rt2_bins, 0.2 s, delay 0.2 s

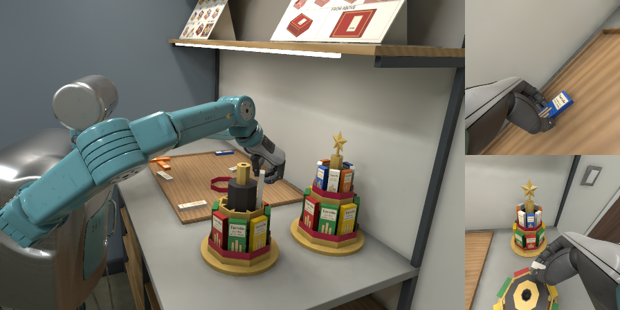R 627 -63 244, -11 50 -86, 96 -16 -22, 10, tips 15 33 125, 21 57 126, 4 60 125. L 714 475 20, 0 0 -100, -95 -32 0, 25, tips 15 -25 125, 21 -65 126, 4 -66 125. Base. Camera 511 -876 568, 4 95 -32, 100 -3 3

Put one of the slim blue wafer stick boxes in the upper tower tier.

0 129 128 123 130 127 128 255 128 128 128 128 128 128 128 128 128 128 128 128 128 128 128 233 128 128 128 128 129 128 128 130 128 128 128 128
